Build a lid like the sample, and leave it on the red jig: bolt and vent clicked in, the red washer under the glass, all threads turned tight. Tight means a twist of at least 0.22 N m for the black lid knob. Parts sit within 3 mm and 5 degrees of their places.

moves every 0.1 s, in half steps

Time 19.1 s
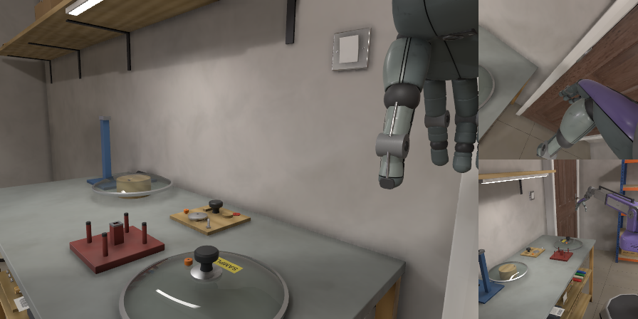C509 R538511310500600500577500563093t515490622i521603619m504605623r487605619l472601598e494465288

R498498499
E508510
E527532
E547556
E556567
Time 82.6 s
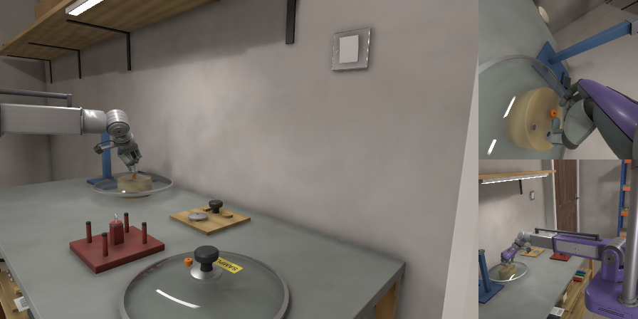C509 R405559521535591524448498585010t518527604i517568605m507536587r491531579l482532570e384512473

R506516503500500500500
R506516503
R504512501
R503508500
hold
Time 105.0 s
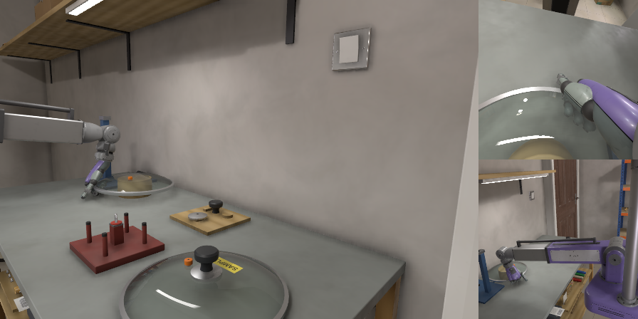C509 R384580508550586490416546469000t553600578i522534568m505530565r489528561l472537568e364522506

R500494497m500500497
Rt501500500i500501499m500501500r500501501
R499496499m500501499r500501500
hold
Ri500500496m500501496r500500497l500500498
Ri500500495m500501495r500500495
hold
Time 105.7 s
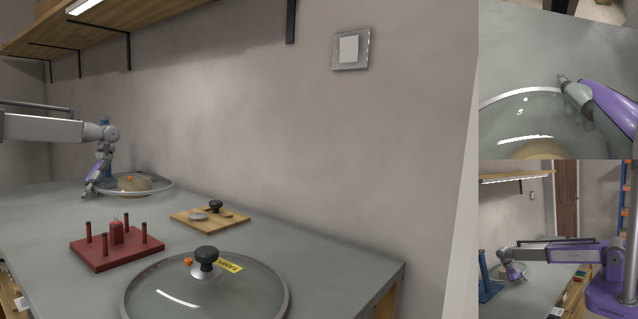C509 R384580508550586490416546469000t554600578i521533568m505530564r489528560l472537568e364522506

Rm500501495
Ri501500496r500501496l500500498
Rm500501495
Ri500500496
R501494499503500497500i500500496l500500498
R504492499504500490500i500500496m501501495r500501496
R506488500504500484500i500500496
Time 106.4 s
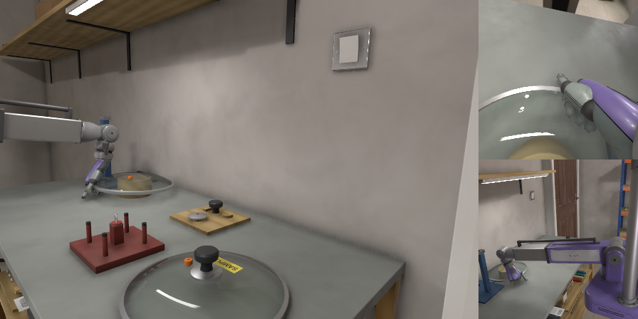C509 R384579509554584492418549470000t554600578i521532565m505529561r489527558l473536567e363521506

R508486500504500479500i500501499m500501499r500501500l500500499
R508484500505500477500t503499501i500501498m500502498r500501499
R507480499507500479500t506497502
R504472499505500486500t508496502m500502497r500501498
R501458499503500491500t507496502i501500495m500501495r500501496l500499497
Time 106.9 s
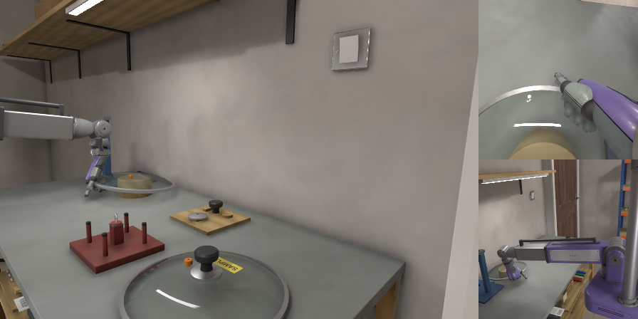C509 R387574509565575494427562472000t561598579i521533568m505530565r489528563l473536567e358518504

R499450499i501500492m501500490r500500491
R499446499
R500446497l500500497
R500450497m500500489l500500497
R497456497t499500500
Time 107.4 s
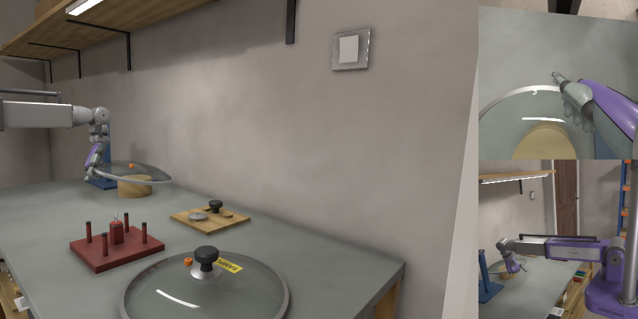C509 R387562509565575494426562472000t565595579i522533568m505529565r489528562l473534565e358508504

Rl500500497
R499488499l500500497
hold
Rl500500497
R499494496503502497500
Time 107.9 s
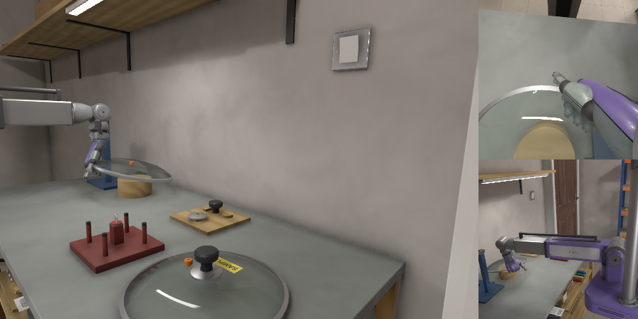C509 R387561509565575494426561471000t564596579i522533568m505529565r489527562l473533564e357506504

R504494479503506497500l500500497
R509494456503510494500
R518494430501516493500l500500497
R523492411501520493500
R527488398503524491500l500500497
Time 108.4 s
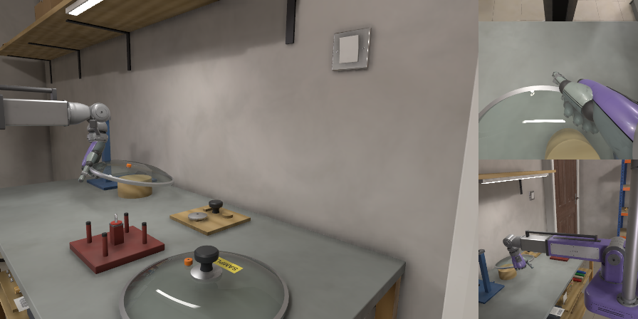C509 R391560494565574486425563481000t564596579i522533568m505529565r489527562l473533562e360506494

R527486392503526491500
R527486392500526492500l500500497
R527486392500526492500
R530484392500526492500
R530484392500526492500l500500497
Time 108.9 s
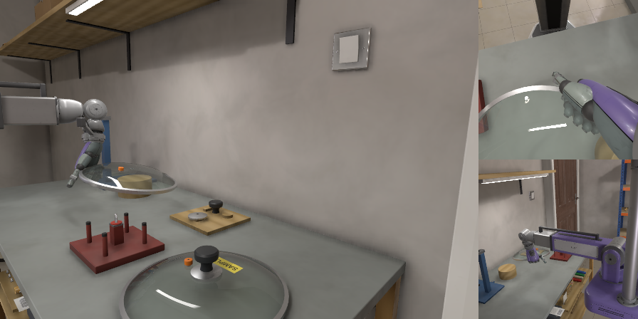C509 R398557466563572471425566498000t564596579i522533568m505529565r489527562l473532561e367504472

R528486391499526493500
R528486391499526493500
R528486391500526492500i500500491l500500497
R528488391498526490500
R528490391498526490500
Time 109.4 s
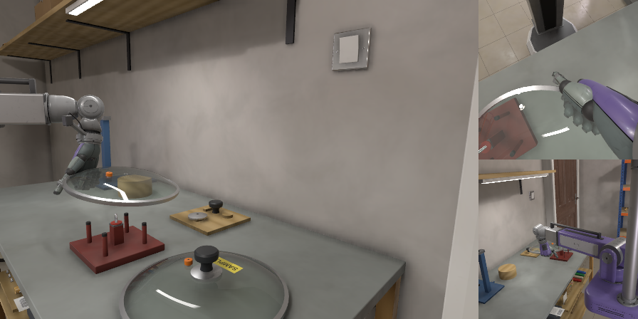C509 R406556438558569457428568514000t564596579i521533568m505529565r489527562l474531559e375503450

R528492394497526492500l499500497
R527492401499524493500
R526494411499522493500
R518498430499518493500
R512500450499512493500l500500497
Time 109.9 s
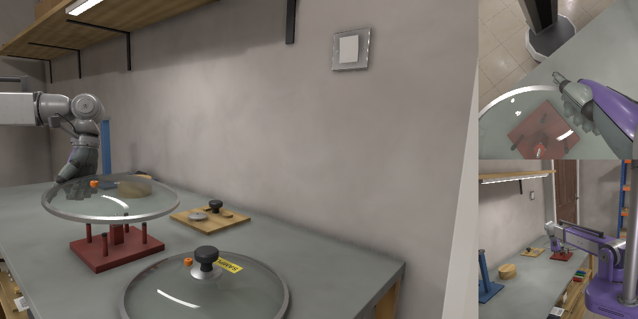C509 R412556415550568446434570527000t564596579i521533568m505529565r489527562l473530558e383503431

R505498474
R501496490499502496500
hold
R499496501497500494500
hold
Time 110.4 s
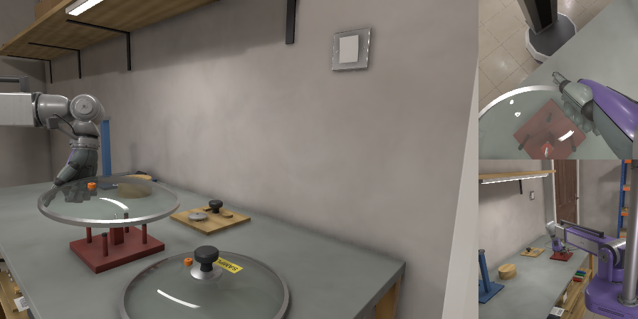C509 R413556412550567445435571528000t564596579i521533568m505529565r489527562l473530558e384503429

hold
R497494500
R497494500500500494500
hold
hold
R497518500
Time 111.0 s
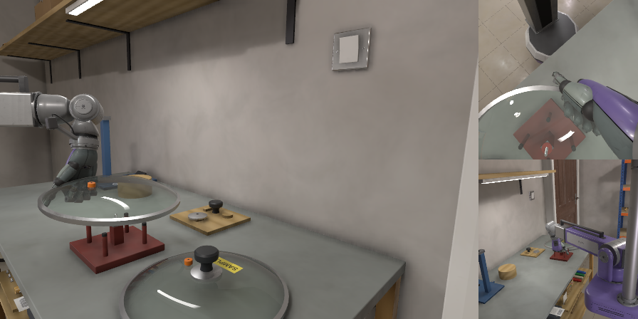C509 R413556413550567445436571528000t564596579i521533568m505529565r489527562l473530558e383503429

R497540500
R497556500
R499556501l500500497
R497546500
R497532500
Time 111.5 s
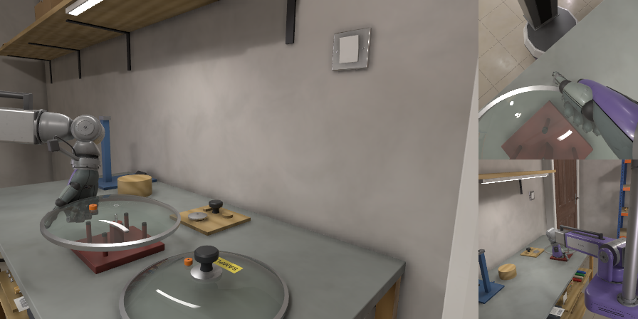C509 R413569413550566444436571527000t565596579i521532568m505529565r489527562l473529557e383514429

R497518500
R497512500
R497510500
R497508500
hold
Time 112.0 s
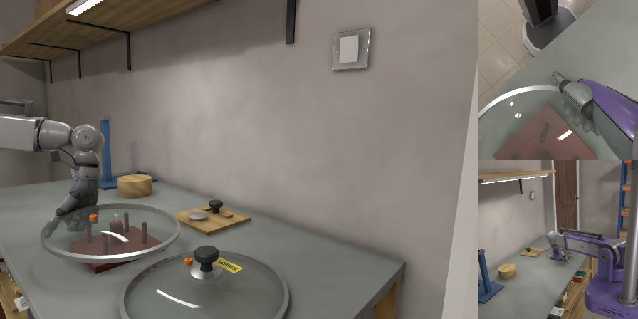C509 R413574413550567445436571528000t565595579i521532568m505529565r489527562l473529557e383518429

hold
hold
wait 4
R499500501
R499502501
R499502499
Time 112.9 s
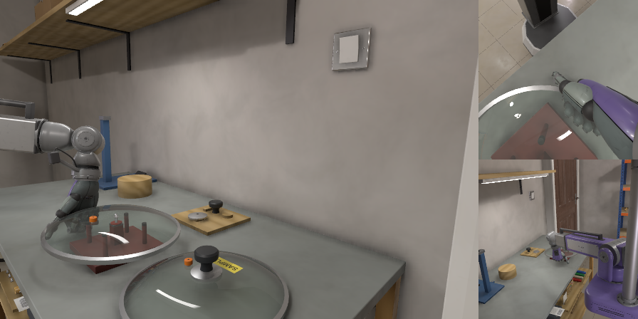C509 R413575413550567445436571528000t565595579i521532568m505529565r489527562l473529557e383519429

R499502499
hold
hold
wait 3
R496496501
hold
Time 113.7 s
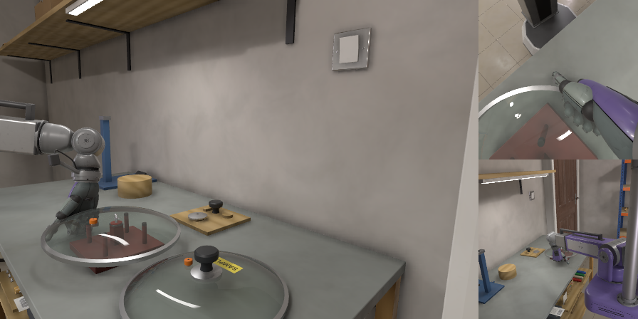C509 R412575413550567445436571528000t565595579i521532568m505529565r489527562l473529557e383520429

hold
hold
R497494497500500500500i500501497m500501497r500501498l500501502
R494490497i500510519m500510523r500509520l500509520
R492484500496498499500i501533537m500534543r499532541l497527534
R492484503491496497500i501541536m500543543r498540541l496533532
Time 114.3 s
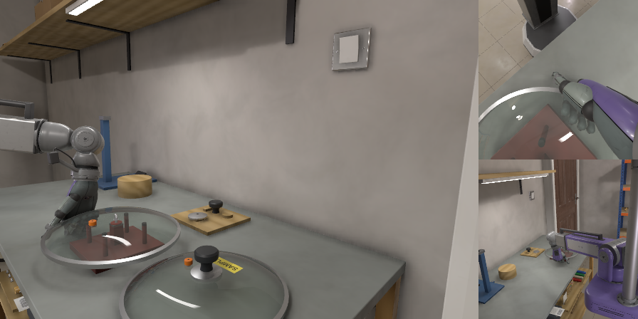C509 R412574413550566444435571527000t564595579i521542586m505538587r489536582l473538576e383519430

R493484504489494497500i501534521m500536524r498537527l496527518
R493484507487492496500m500520509r499520509l498514506
R490486510487492493500i501506501m500515505r499510503l499507502
R485488513489494494500r500504501l499503500
R472494517m500505501
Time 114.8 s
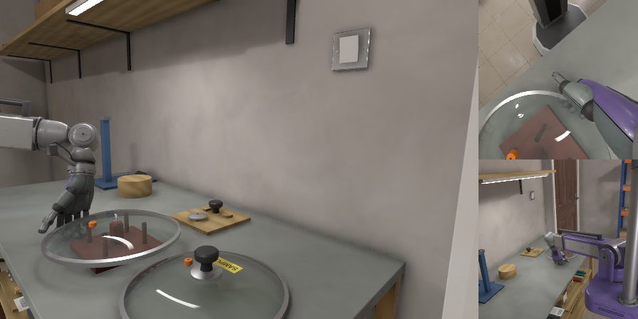C509 R409570415556559441437576515000t564595579i523576607m505580614r487573608l469566595e378518435

R461496523m500499500
R452484526
R456464527501500499500m500499500
R485440524506504489500
R517422522511510477500
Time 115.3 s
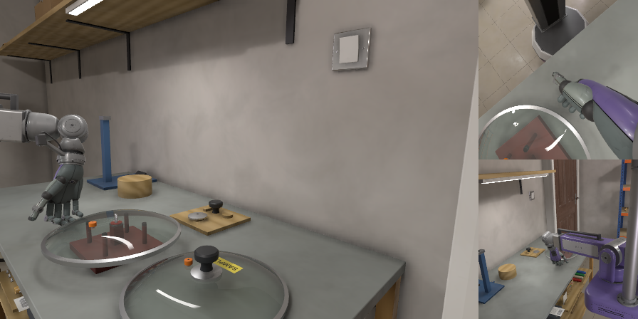C509 R401563421557557441439578516000t564595579i523576607m505579614r487574609l468566594e368512440

R543412522515516467500
R555410523519522460500
R561408523525530457500
R560406522528538457500
R561406521531544460500
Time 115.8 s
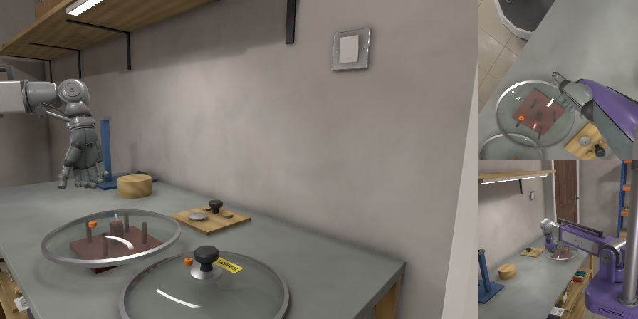C509 R413540427561549437473587541000t564595579i523576607m505579614r487574609l468566594e370494440

R565408519532548461500
R568414519536548463500
R571424519538548467500
R572434520538550470500
R575446520538550473500
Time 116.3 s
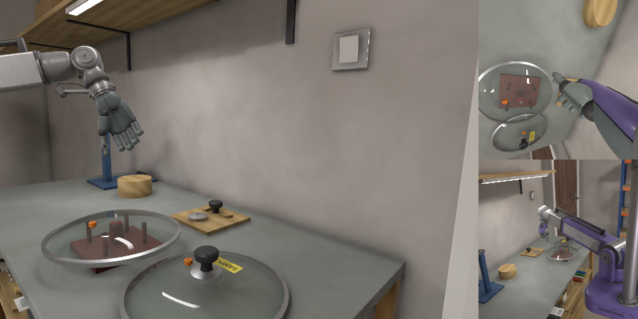C509 R430520432546554430521570568000t564595579i523576607m505579614r487574609l468566594e381477441

R577460519541552475500
R578472517544552478500
R578486517544552481500
R575500520545550483500
R577514522546550484500
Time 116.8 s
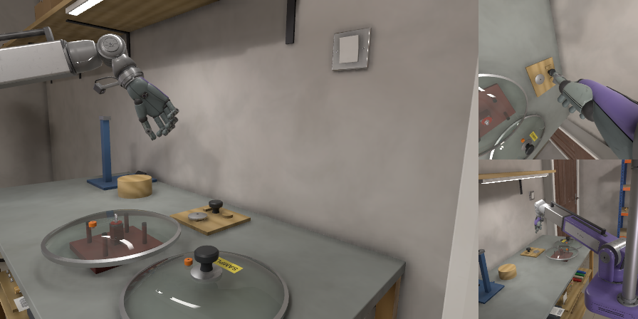C509 R448515438526573437563537568000t564595579i523576607m505579614r487574609l468566594e398472442

R577528522545550485500
R572544523547552490500
R568560525548552491500
R561574523548550491500
R553588521545548494500
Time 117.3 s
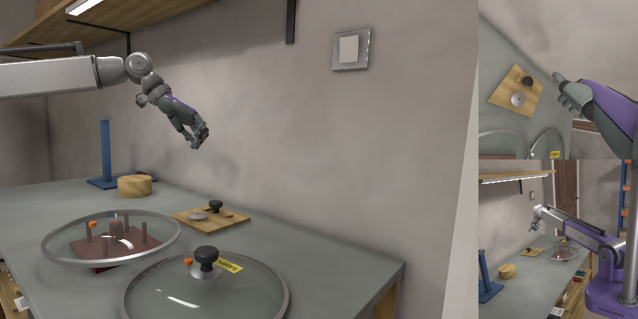C509 R466528445509592463591507541000t564595579i523576607m505579614r487574609l468566594e413482442

R540598519544546498500
R529604519542544500500
R517600517535538501500
R509590514530532501500
R503570511521524501500
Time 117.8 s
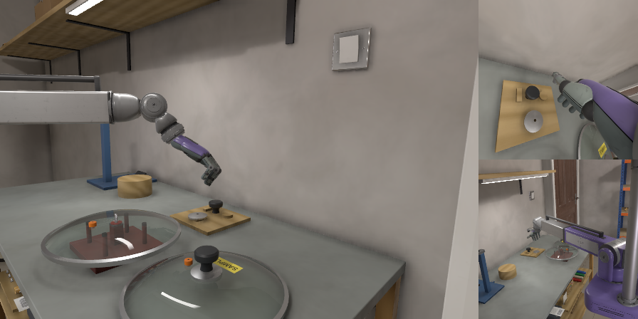C509 R472553451501600493600500507000t564595579i523576607m505579614r487574609l468566594e420503442

R500552506516518501500
R500530500
R501516496
R501508496500500500500
R503504497
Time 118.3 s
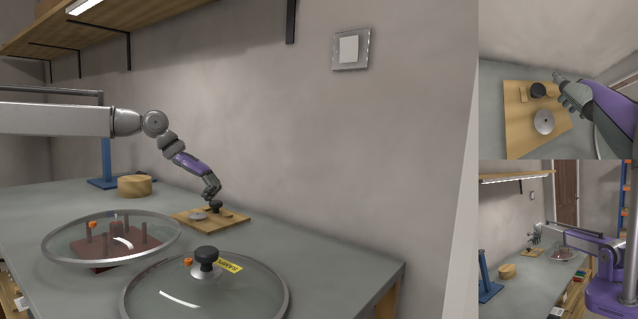C509 R473562452500600500600500499000t564595579i523576607m505579614r487574609l468566594e421510442

hold
hold
R499498499
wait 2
Rt502498502i500501502
Rt511480513i500508508m500504502r500496499l501499500
Rt506450532i500517512m500511506r501483495l502492499
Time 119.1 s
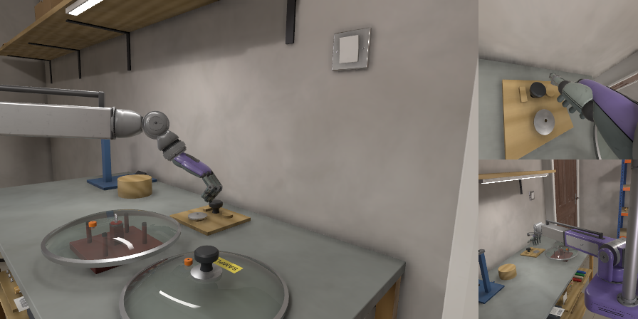C509 R473562452500600500600500499000t571585587i523581613m505582615r487572608l469566594e421511442

Rt480423540i500523509m501520508r502468484l506479492
Rt447415529i501518504m501520506r503465475l510472486
Rt449441513r503476480l509475480
Rt464469500i500504499m501507501r502490487
Rt486488497r501496492
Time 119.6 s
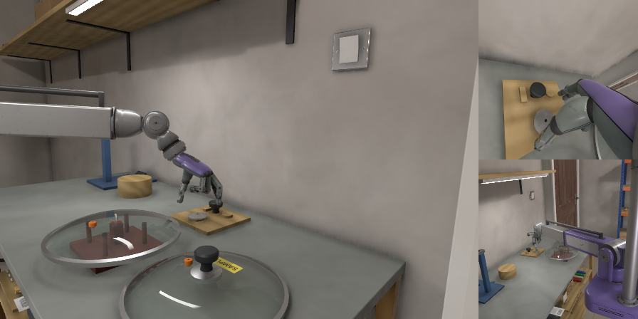C509 R473562452500600500600500499093t519494624i524603619m506604623r491534583l480533574e421511442

Rr500497494l503499496
R499508499t497501499i500497501m500495500r500498496
R496526499t498506500i500494502m500491500
R494538497t498509500i500491503m500489500
R496538499t499510500i500490503m500489500
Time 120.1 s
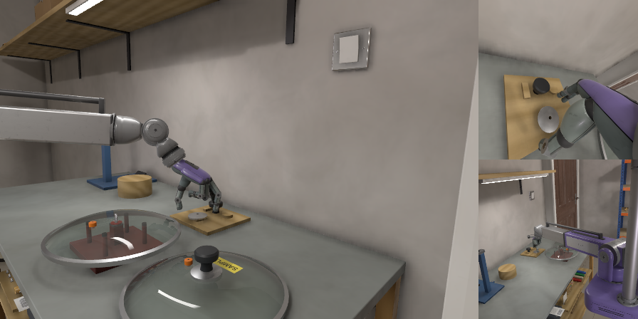C509 R473568452500600500600500499082t515498622i523596621m506595623r491532579l482533571e421515442

R499530499t500509500i500496501m500496500
R499520499t500504500i500496501m500496500
R499512499t500503500i500497501
R499508499t500499500i500499500m500500499
R499504499t501511500i500494501m500494500r500499498l501499498
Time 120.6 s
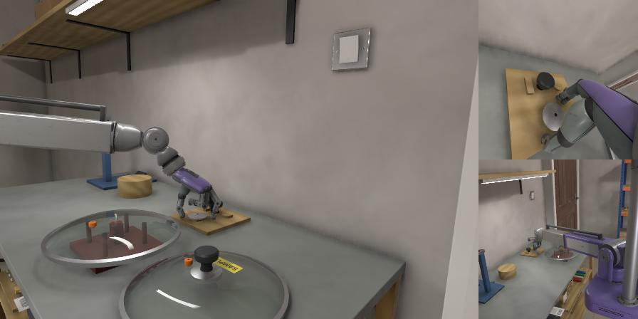C509 R473572452500600500600500499071t515504622i523590623m506590623r491532579l482533571e421520441

R499502499t500499500i500499500m500499500r500500499l501500500
Rt500503500i500498500m500498500
Rt500498500i500501500m500502500
Rt500498499
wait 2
Rt499498500
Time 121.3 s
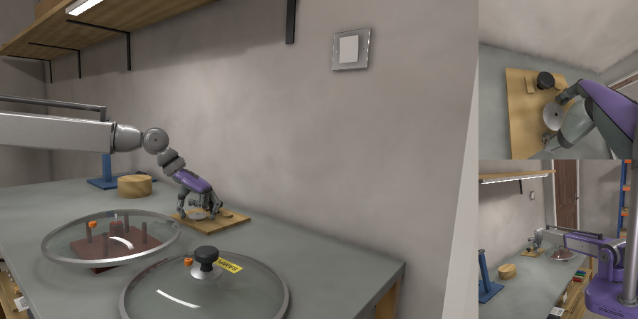C509 R473573451500600500600500499068t515506621i523589623m506589623r491532578l482532571e421520441

Rt500503501i500499500m500497500l501500500
Rt500512500i500495500m500493499r500499496l501499497
Rt501519499i500492501m500490499l502499496
Rt501518498i500492501m500491499r500499496
Rt501512498i500493500m500493499r500499496l502500496
R499498499t500506499i500496500r500499496l501499496
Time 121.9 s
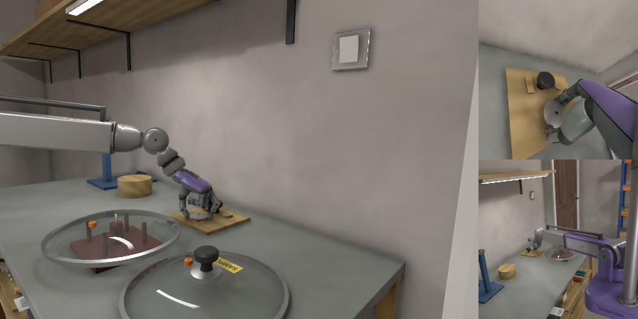C509 R473573451500600500600500499048t516519621i524582624m506581622r491531574l483531566e421520441

R499494499t500507499i499495500r500499496l501499496
R499488499t500509498i499494499m500492499r500499496l501500496
R500482500t500510498r500499496l501500496
R499476499t500511497m500492499r500499496
R497470500t500514497i500493499m500491499r500499496l501500497
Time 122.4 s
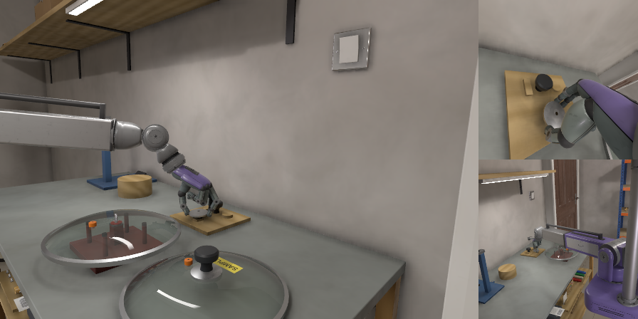C509 R473570451500600500600500499047t516517621i523580623m506580622r492529569l483530559e421517441

R499464499i500493500r500500496
R500464500
R499470499r500500497l500501499
R499482499
hold
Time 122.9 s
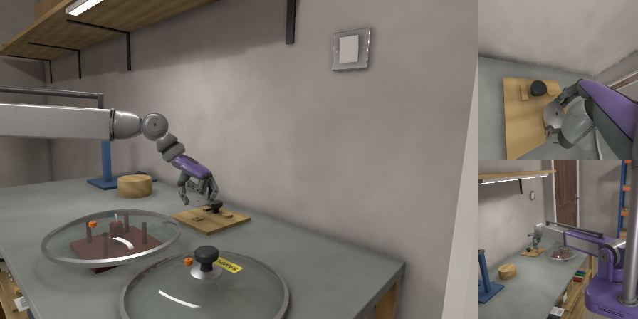C509 R473563451500600500600500499047t515517621i524580623m506579623r492529565l483531556e421511441

hold
hold
R493480493
R483462483
R466452464
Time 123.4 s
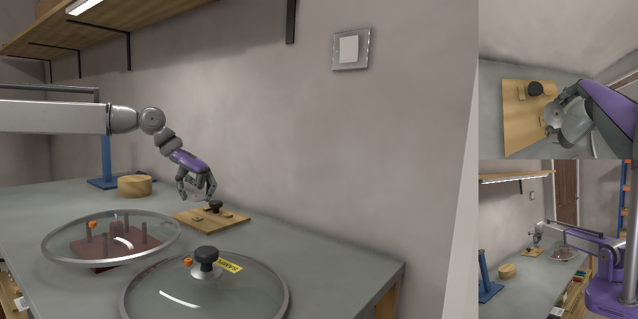C509 R471558449500600500600500499047t515517621i524580623m506579623r492529565l483531556e419508440

R450454445
R437460430
R430468423
R427476417
R426482419
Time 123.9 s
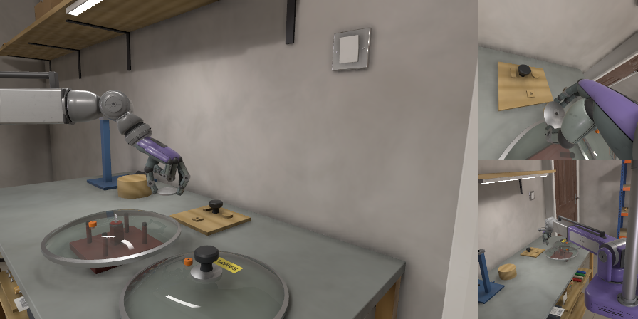C509 R454550431500600500600500499047t515517621i524580623m506579623r492529565l483531556e403501425

R426490419
R427494420
R431498422t502514498i499494500r500500498
R437502430
R450508445
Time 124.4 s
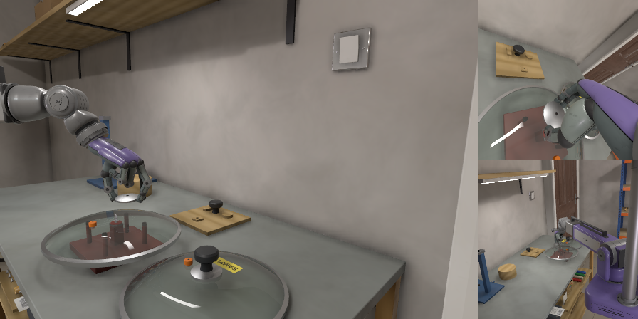C509 R437550412500600500600500499047t516517622i524580623m506579623r492528564l483531556e385500408

R464510462
R480506478
hold
hold
hold
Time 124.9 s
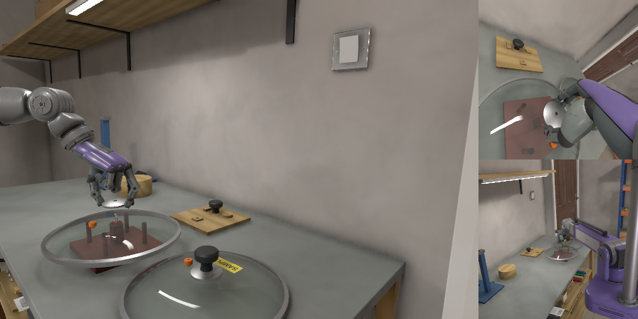C509 R433551408500600500600500499047t517517622i524580623m506579623r492528564l483531556e380501404

R500500500t500514497
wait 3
R501512499
R501526499
R500528497
R499520499
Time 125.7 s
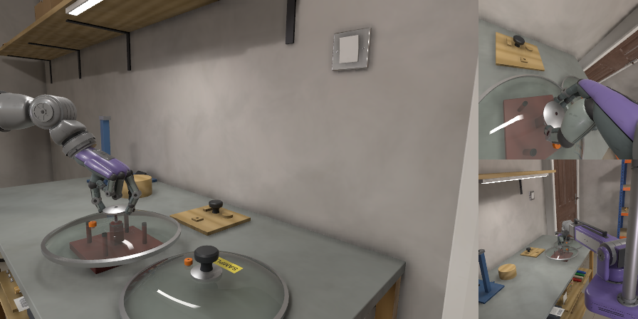C509 R434555408500600500600500499047t516517622i524580623m506579623r492528564l483531556e381505404

R499514499
R500510500
R500510500t499514497m500491498
R500508500
R500506500
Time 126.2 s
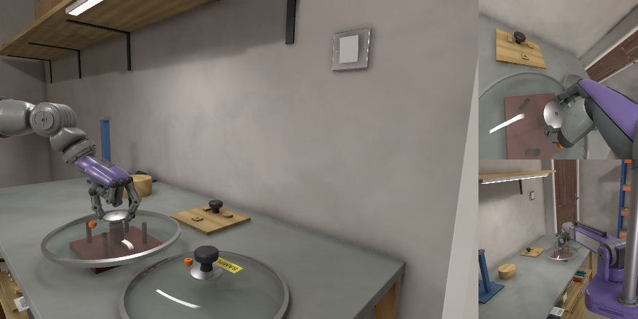C509 R434558408500600500600500499047t516517622i524580623m506579623r492528564l483531556e381508403

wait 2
R499500499t500510498i499495500m500493499
Rt500503500i500498500m500498500r500500499
R499498499t500499500i500501500m500501500r500499500
Rr499500500
Rt500499500i500501500m500501500r500500499
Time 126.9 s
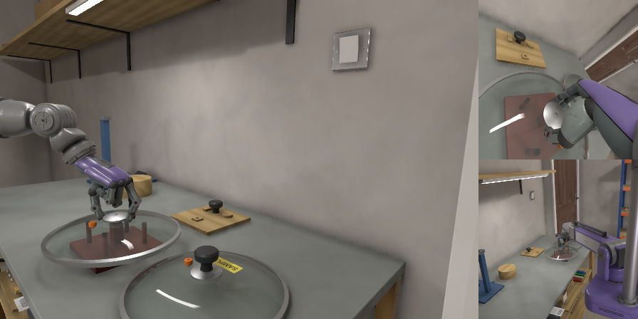C509 R434559408500600500600500499050t515515622i524581623m506581623r492528564l483531556e381508403

Ri500501500m500501500r500501500
Rt500497500i500503500m500503500l500500501
Rt500494500i500505500m500505500r500500503l500499504
Rr499501506l500499507
Rl500500506
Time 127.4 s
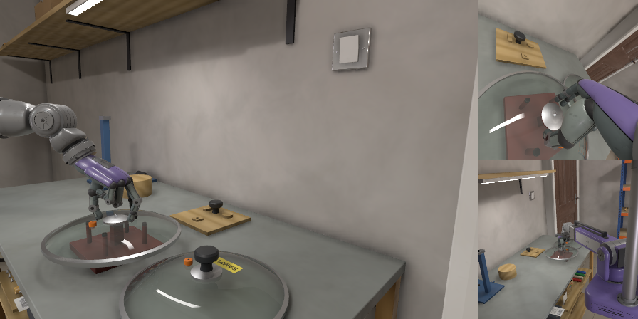C509 R434559408500600500600500499060t515510622i524586623m506585623r492529568l483530559e381508403

Rl500501509
R500496500r500501503
R500490500r500501503l500501505
R500474500r500501503l500502504
R500458503r500501503l500501502
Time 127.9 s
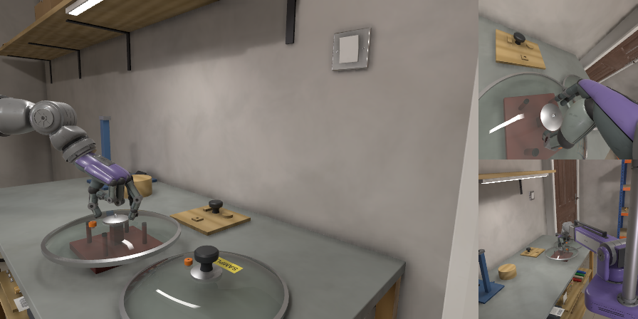C509 R434556408500600500600500499062t515509622i524586623m506586623r492531575l482531568e381506403

R510454513500498500500l500501502
R523462528500496500500r500500502l500500502
R544476552500494500500
R560490573500492500500
R570500585501490499500
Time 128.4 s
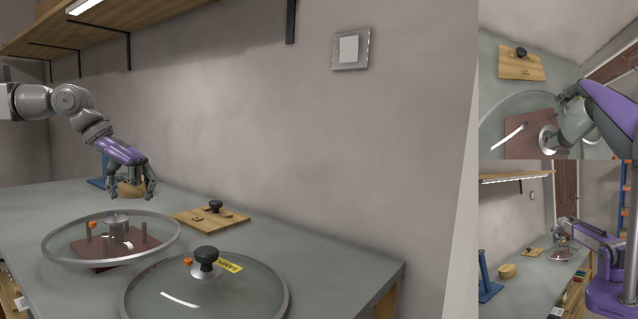C509 R442549417500600499600500503062t515509622i524586623m506586623r492531578l481532570e390499411

R572506587501488499500
R572508587501488499500
R570510585501488499500
R570512585501488499500
R572514587501488499500
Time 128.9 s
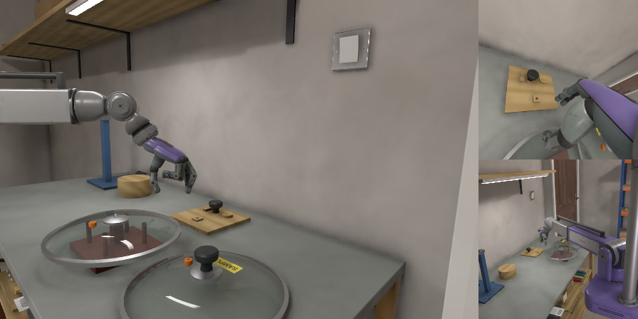C509 R461551440500600500599500513062t515509622i524586623m506586623r492531578l482532570e409501427

R572514587501490499500
R572514587501490499500
R567516580500490500500
R560518573500490500500
R547518557501492499500
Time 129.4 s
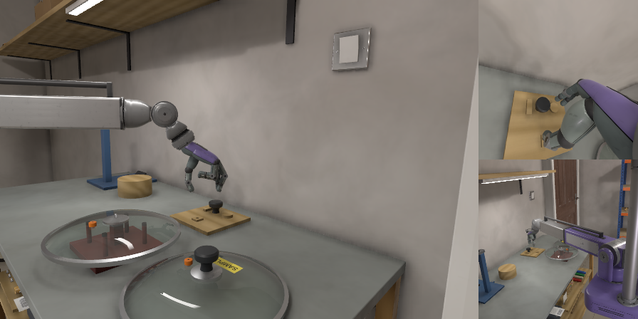C509 R478556461499600499598501522062t515509622i524586623m506586623r492531578l482532570e428505444

R533516541501494499500
R519512521
R510508504
R503506497
R501504496
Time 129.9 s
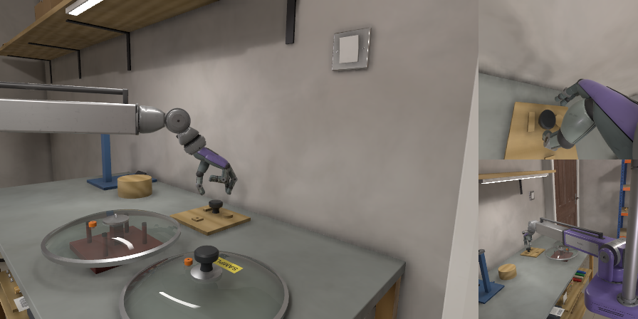C509 R484559466500600500597500525062t515509622i524586623m506586623r492531578l482532570e434508449

R500502497
hold
hold
hold
R499510499t500503500i500499500m500497500
R501524499i500497500
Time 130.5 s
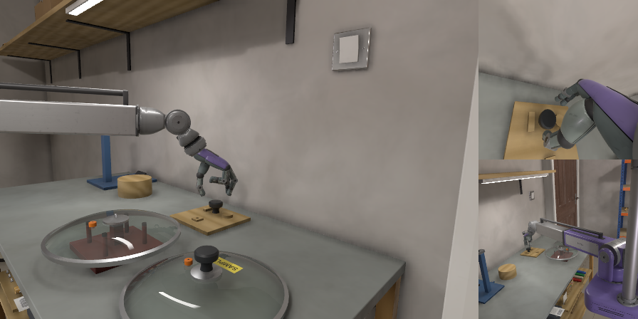C509 R484561466500600500597500524061t515509622i524586623m506585623r492531578l482532570e434510448

R501530499
R499524499t500503500i500501500r500500499
R499518499t500508499i499499500m500496499r500499497l501500498
R499514499t499500500i500499500m500500501r499500500l501501501
R499510499t500501500i500499500m500498500r500500499l501500500
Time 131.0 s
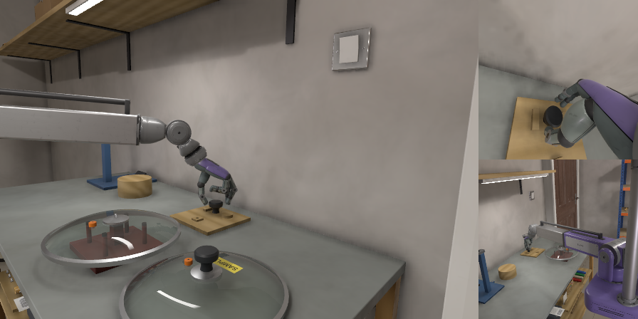C509 R484567466500600500597500524051t515516622i523583623m506581623r491531577l482532569e434515448

R499506499t500496500i500500499m500502500r500501501l500501502
R499502499l500500501
hold
hold
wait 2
Rt500502500i500494500m500497500
